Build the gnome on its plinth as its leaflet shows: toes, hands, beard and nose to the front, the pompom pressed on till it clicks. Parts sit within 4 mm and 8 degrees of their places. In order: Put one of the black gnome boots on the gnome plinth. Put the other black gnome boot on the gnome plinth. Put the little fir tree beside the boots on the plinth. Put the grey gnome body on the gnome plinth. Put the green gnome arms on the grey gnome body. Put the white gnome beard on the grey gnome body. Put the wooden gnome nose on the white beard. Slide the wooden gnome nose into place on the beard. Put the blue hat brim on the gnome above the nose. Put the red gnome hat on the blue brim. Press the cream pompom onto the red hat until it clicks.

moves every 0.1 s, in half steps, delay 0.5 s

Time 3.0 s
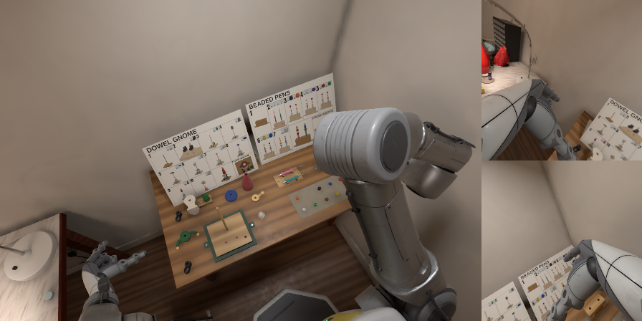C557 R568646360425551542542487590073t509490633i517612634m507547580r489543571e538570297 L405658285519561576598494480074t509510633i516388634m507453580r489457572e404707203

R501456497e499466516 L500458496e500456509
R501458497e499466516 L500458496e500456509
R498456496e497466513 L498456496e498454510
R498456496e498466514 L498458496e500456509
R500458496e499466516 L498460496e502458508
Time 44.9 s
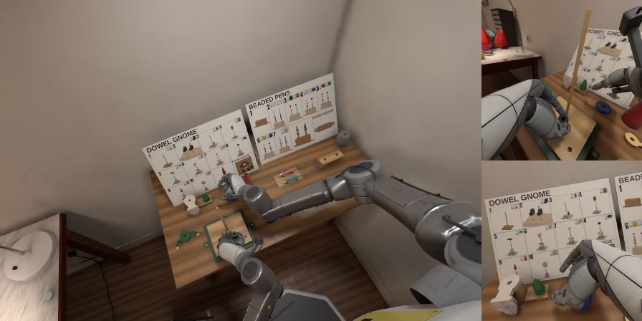C557 R459720355432573497495500600025t514522634i517579635m507547580r489543571e578658326 L475723310509577564599500486007t516466634i517432635m507452572r489455564e467687190

L499514498
L498526501
L498528501503500501500
L499522498
L500520496
L500516496
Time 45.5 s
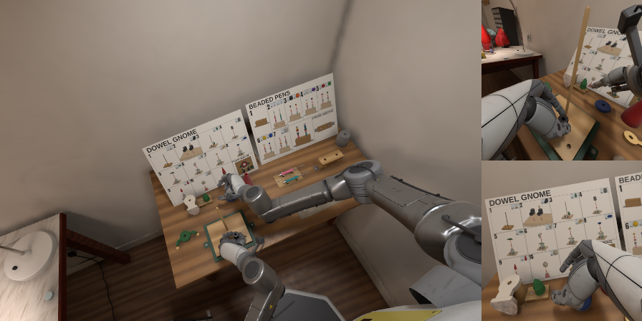C557 R459720355432573497495500600025t514522634i517579635m507547580r489543571e578658326 L475723310509577563599499486007t516466634i517432635m507452572r489455564e468687190

L501510497
hold
hold
hold
R478510496 Lt500495499i500505499
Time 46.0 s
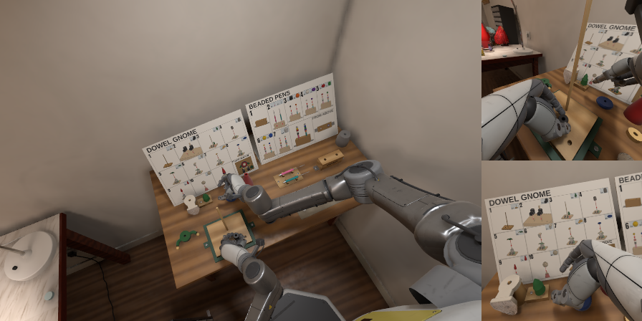C557 R459720355432573497495500600025t514522634i517579635m507547580r489543571e578658326 L475729310509576564599500486007t516466634i517432635m507452572r489455564e469687190

R453520495 L499498498t500498500i500502500
R429532494e426530457 Lt500501500i500499500
R424542492
R444546491500502500500 Lt500501500
R470538495 Lt500501500i500499500
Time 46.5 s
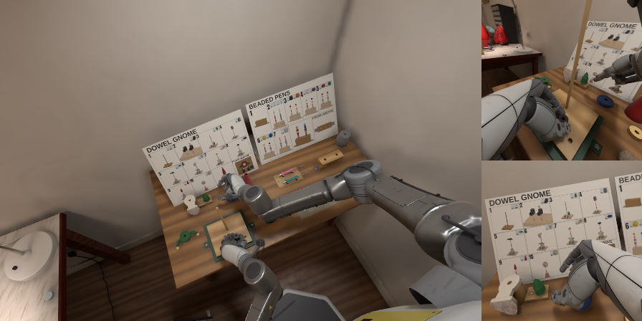C557 R459720354432573497495500600025t514522634i517579635m507547580r489543571e578658326 L475731310509576564599500486007t516465634i517432635m507452572r489455564e469687190

R491524496e475514473 Lt500503500i500497500
L500496496t499507500i500494500m500500502r500501502e493498517
R501500497 L496480493t499510500i500491500m500501505r500501505
R499500498500500500500 L486464489498500501500t498511500i499489500m500501506r500501506
L453470483496500500500t498511500i499489500m500500506
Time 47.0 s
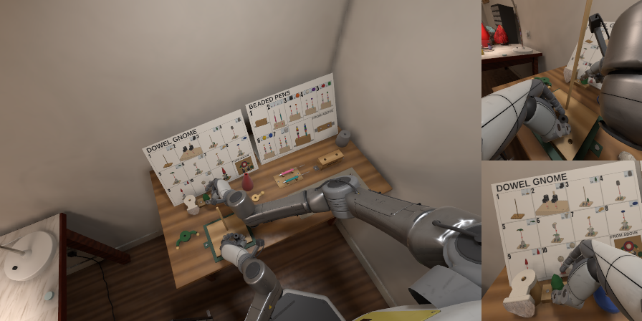C557 R443729354432573497495500600025t514522634i517579635m507547580r489543571e560664316 L475730311509576564599500486010t516467635i517430636m507452572r489455564e469687190

R501498497 L422486479494502501500t499509499i500491499r500500503e452490493
L405496477494502501500e438486493
L400498477494500501500i500498500m500500501e438482493
L399498478494498501500e441480494
L399498478492500502500e442478496
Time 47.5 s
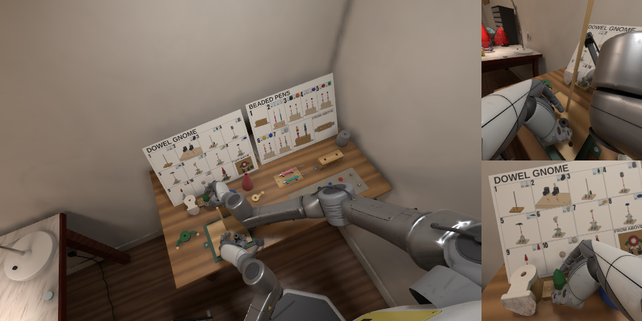C557 R442732354432573497496500600025t514522634i517579635m507547580r489543571e558666313 L474727310509577564599500486024t514477635i517421636m507453576r489457568e468687189

L400500477492500502500e443478498
L400498477492500502500e443476498
L403500478e446474501
L410502479495500503500e452476502
L428502483e462480506
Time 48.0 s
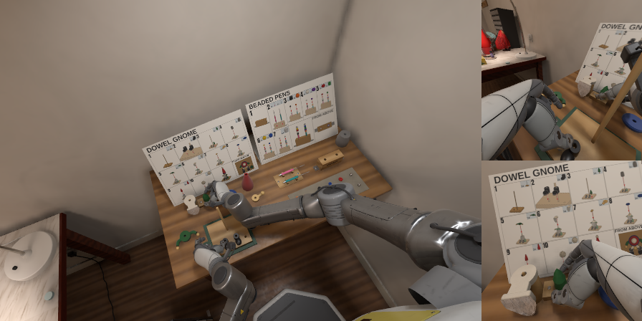C557 R442732354432573497496500600025t514522634i517579635m507547580r489543571e558666313 L451725304509580559599500486037t513485634i516412635m507453580r489457571e453683184

L451502487496500502500
L473502491
hold
hold
hold
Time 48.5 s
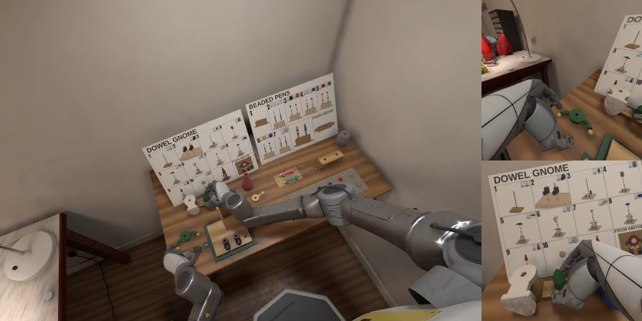C557 R442732354432573497496500600025t514522634i517579635m507547580r489543571e558666313 L425725299508584554599500485037t513486634i516412636m507453580r489457571e438676179

Rt501504500i500497500
Rt501505500i500495500
Rt501505500
Rt500504500i499495500
Rt500503500i499495500
Rt501503500i500495500
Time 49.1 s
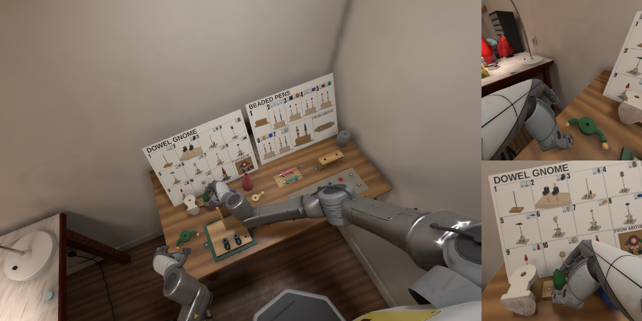C557 R442732354432573497496500600025t514522634i517579635m507547580r489543571e558666313 L418725298507585552599501485037t513486634i516412636m507453580r489457571e435674178

Rt500503500i500494500
Rt501503500i501494500
Rt500501500i500499499
Rt500504499i500496498m500500499r500500499
Rt500506498i500494498m500500496r500500497
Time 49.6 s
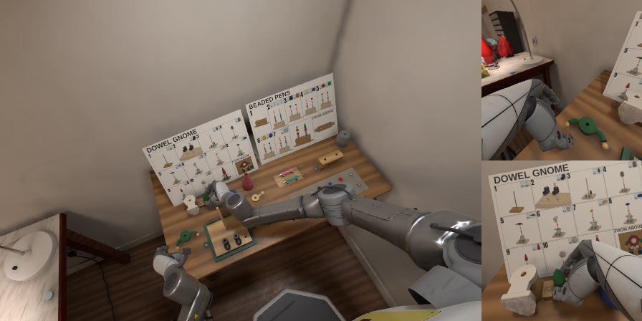C557 R442732354432573497496500600015t515528634i516573636m507547580r489543571e558666313 L418725298507585552599501485037t513486634i516412636m507453580r489457571e435674178

Rt500506499
Rt500505499i501495499r500500497
Rt500505499m500500497r500500497
Rt500506499m500500497r500500497
hold
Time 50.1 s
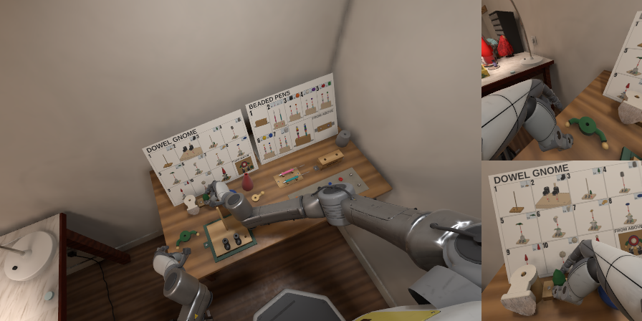C557 R442732354432573497496500600012t515530634i517569635m507547580r489543571e558666313 L418725298507585552599501485037t513486634i516412636m507453580r489457571e435674178

Rt500506499m500500497r500501498
R500488496
R501468497
R508448503
R520436508
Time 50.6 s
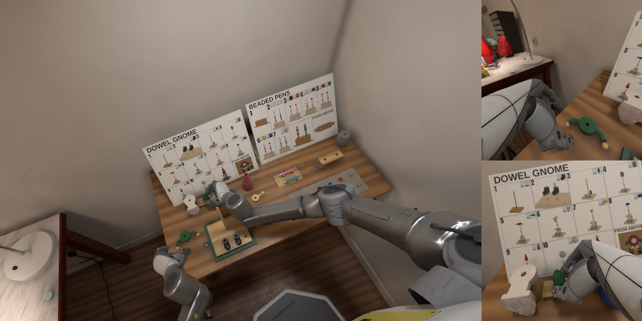C557 R442732354432573497496500600011t515530634i517568635m507547574r489544566e558666313 L418725298507585552599501485037t513486634i516412636m507453580r489457571e435674178

R541438519500502500500e549474542
R565446530500504500500e566474545
R583456525500506500500e579480536
R592466504500510500500e586490519
R593476475501514502500e582502498
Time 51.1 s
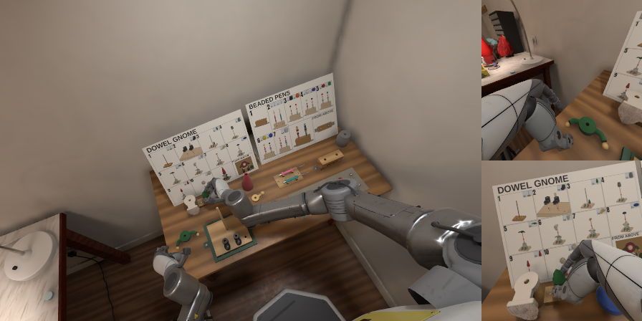C557 R443725354432573497496500600011t515530634i517568635m507547572r489544564e561664316 L418725298507585552599501485037t513486634i516412636m507453580r489457571e435674178

R585488447501516502500e573516480
R578496429500518500500e561526466
R574502421500518500500e555530458
R570506417500518500500e548530453
R566510414500518500500e542532449
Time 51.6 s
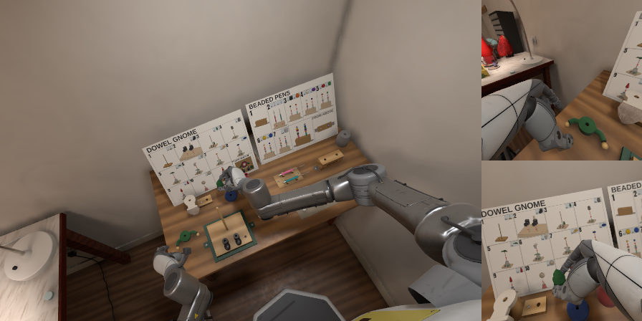C557 R463712359432573501502500600011t515530634i517568635m507547572r489544564e580660324 L419725298507585552599501485037t513486634i516412636m507453580r489457571e435674178

R550516409500518500500e527536443
R530526401499516498500e508540437
R507536400497512499500e488540437 L498500496
R488542407498508501500e475536443
R478540422498504501500
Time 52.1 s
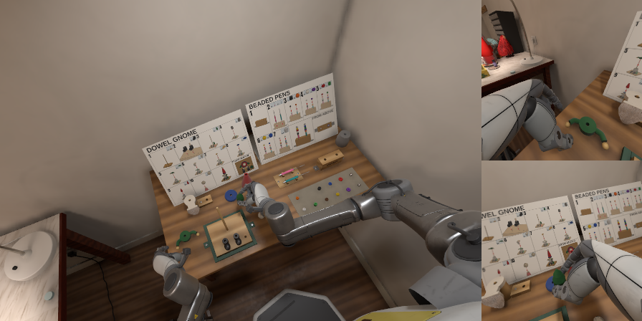C557 R483711341433573512518500598011t515530634i517568635m507547572r489544564e597666315 L418725298507585552599501485037t513486634i516412636m507453580r489457571e435674178

R480530443
R488520463497502499500
R495508482
hold
hold
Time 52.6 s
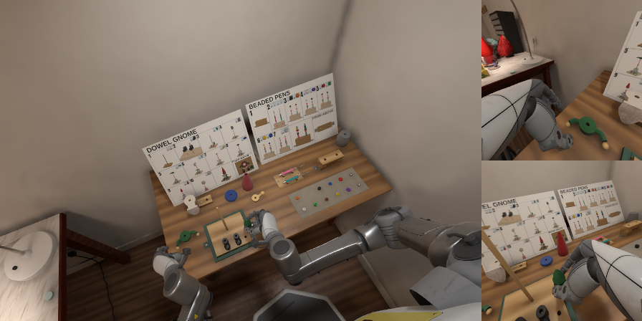C557 R487719318434573519529501596011t515530634i517568635m507547572r489544564e598677299 L418725298507585552599501485037t513486634i516412636m507453580r489457571e435674178

hold
R496514497
R496528497503500501500e500504491
R496530497e503508483
R501524497e505506484
R501520497e503502492
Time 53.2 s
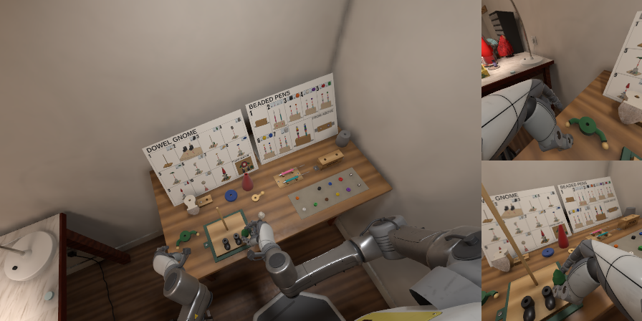C557 R485723312435573519530503595011t515530634i517568635m507547572r489544564e594680292 L418725298507585552599501485037t513486634i516412636m507453580r489457571e435674178

R501518497
hold
R499504498
hold
hold
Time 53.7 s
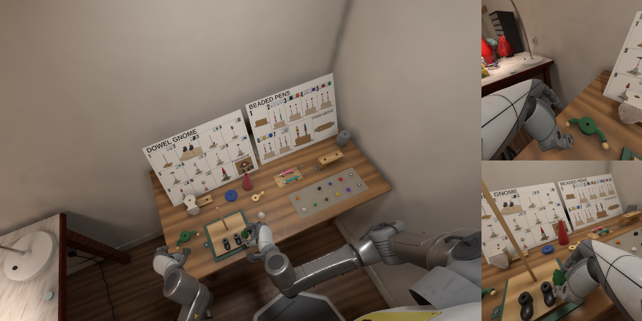C557 R485728312434573519530502595011t515530634i517568635m507547572r489544564e594682288 L418725298507585552599501485037t513486634i516412636m507453580r489457571e435674178

R501500497t501504499i500497499
R501498497t500501500i500499500
Rt500499500i500501500
hold
R498500496t500499500i500501500
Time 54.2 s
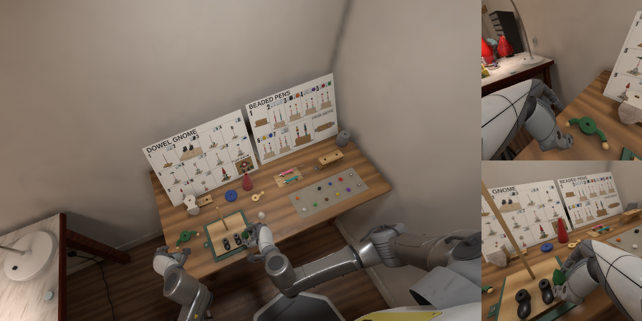C557 R485731312434573519530502595011t515530634i517568635m507547572r489544564e594682287 L418725298507585552599501485037t513486634i516412636m507453580r489457571e435674178

Rt500499500i500501500
Rt500497500i500503500
R502496499t499494500i500507500m500500502r500500502
R509478500500502500500t499491500i500510500m500501504r500499504
R522462504500506500500t498490500i499512500m500501504r500499505
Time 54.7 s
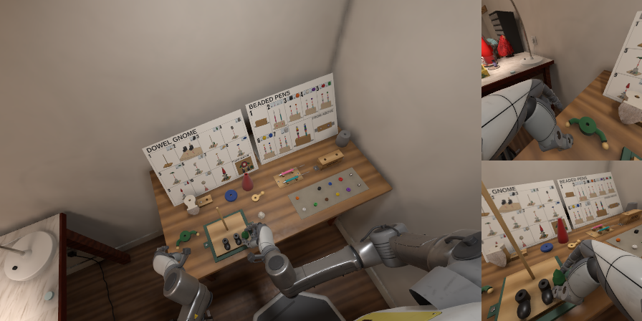C557 R485730312434573519530502595013t515529634i517569635m507547572r489544564e594682287 L418725298507585552599501485037t513486634i516412636m507453580r489457571e435674178

R549466522499516498500t498489500i499512500m500499505r500499504e535492507
R577480541499526498500t498489500i499511500m500499504r500500503e547490505
R591490550499532498500t499493500m500499503
R594494553499534498500i500504500m500500502e552500466
R594494553499536498500
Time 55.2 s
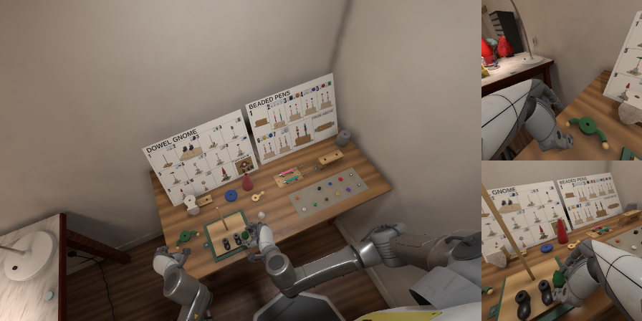C557 R485729312434573520531502595022t514523634i517576636m507548574r489544566e595682287 L418725298507585552599501485037t513486634i516412636m507453580r489457571e435674178

R594492551499536498500
R594492553499536498500e535498464
R595494554499536498500
R594494553501536497500
R593492554501536497500e516500469
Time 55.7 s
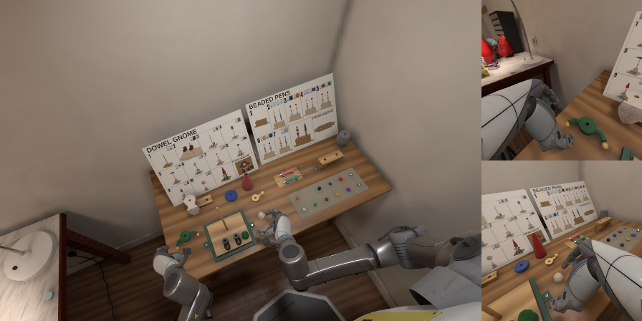C557 R505723323441574532551503586042t512510634i516591636m507547580r489544571e607681284 L418725298507585552599501485037t513486634i516412636m507453580r489457571e435674178

R592492556499536498500e509502473
R589492560498536496500e503502489
R584492567500536496500e486508491
R580492573499536498500
R576492578499536498500
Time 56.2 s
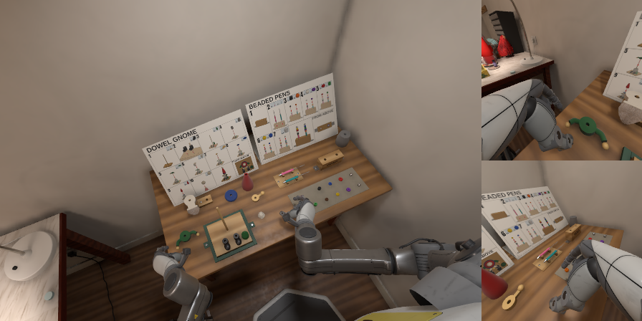C557 R531721338454576547575504566043t512510634i516591636m507547580r489544571e617680275 L418725298507585552599501485037t513486634i516412636m507453580r489457571e435674178

R571492582498536496500
R568492584498536496500e452508538
R568490584501536497500
R569492582499536498500
R570490583498536496500
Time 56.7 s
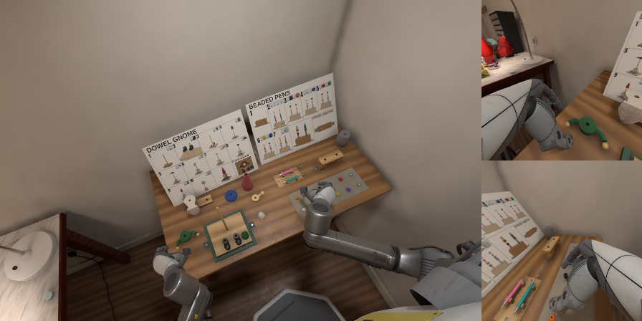C557 R554719356472577557592504540043t512510634i516591636m507547580r489544571e618681269 L418725298507585552599501485037t513486634i516412636m507453580r489457571e435674178

R568490584498536496500e462482584
R567488587498536496500e453482583
R566490585499534498500e440480580
R562492576499532498500e445474582
R551492559499526498500e461468576
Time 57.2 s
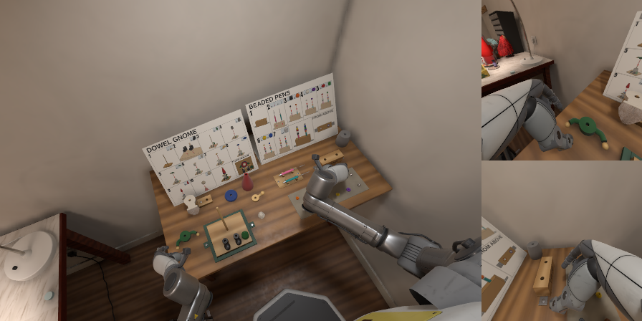C557 R574717378492578561599503509043t512510634i516591636m507547580r489544571e609682278 L418725298507585552599501485037t513486634i516412636m507453580r489457571e435674178

R537492542499520498500e472472564
R517494520e481480541
hold
hold
hold
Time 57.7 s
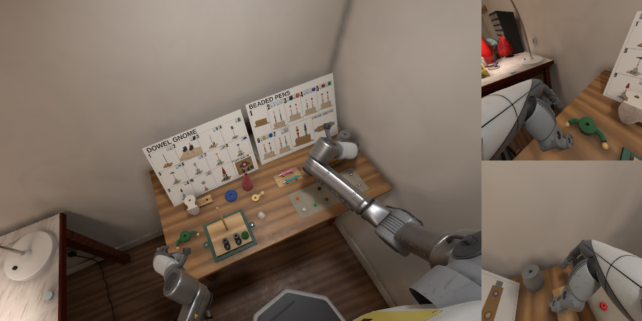C557 R593715401512580559598501479043t512510634i516591636m507547580r489544571e599678297 L418725298507585552599501485037t513486634i516412636m507453580r489457571e435674178

R506510517
R512522541
R516532562
R516542566502500499500
R514542549
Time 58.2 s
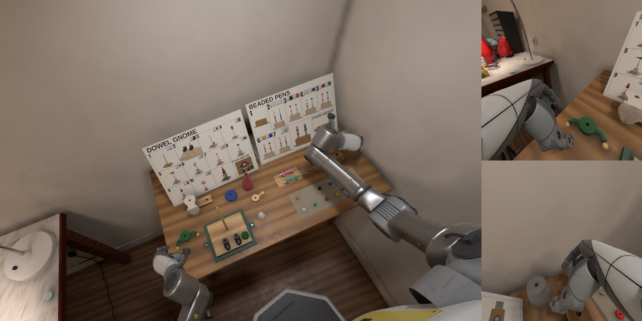C557 R598714407517580557596500470043t512510634i516591636m507547580r489544571e596674303 L418725298507585552599501485037t513486634i516412636m507453580r489457571e435674178

R509534522500500500500
R504518503
hold
R499498494
R500498496
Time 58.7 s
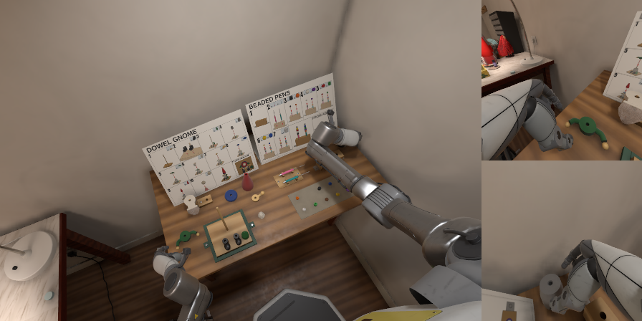C557 R601722419518580557595500470043t512510634i516591636m507547580r489544571e590669313 L418725298507585552599501485037t513486634i516412636m507453580r489457571e435674178

hold
Rt500498500i500499500
Rt500502500i500496500
Rt500502500
Rt500502500i500496500
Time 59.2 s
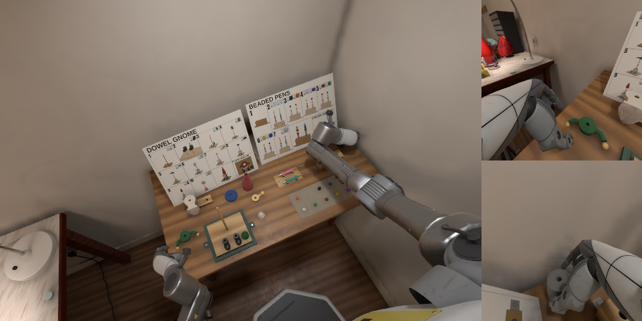C557 R602727423518580557595500470043t512510634i516591636m507547580r489544571e587666317 L418725298507585552599501485037t513486634i516412636m507453580r489457571e435674178

Ri500495500
Rt500501500i500495500
Ri500495500
Ri500494500
Rt500502500i500494500
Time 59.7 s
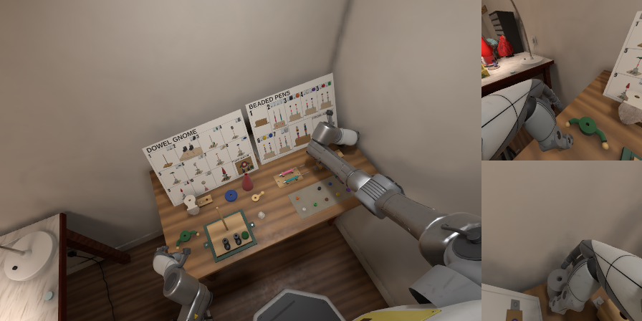C557 R602727423518580557595500470040t512511634i516588636m507547580r489544571e587666317 L418725298507585552599501485037t513486634i516412636m507453580r489457571e435674178

Ri500494500
Rt500503500i500494500
Ri500499500
Ri501496499
Rt500507499i501491498m500500498r500500498
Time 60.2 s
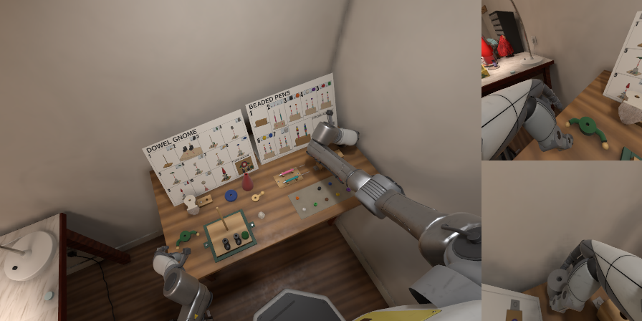C557 R602727423518580557595500470035t512512634i516580636m507547580r489544571e587666317 L418725298507585552599501485037t513486634i516412636m507453580r489457571e435674178

Rt500511499i501487497m500500496r500500497
Rt500512499r500500497
Rt501513499i502487498m500500497r500500497
Rt501513499i502488498m500500497r500500497
Rt501513499m500500497r500500497
Rt501513498i501488497m500500497r500501497
Rt501513498m500500497r500501497
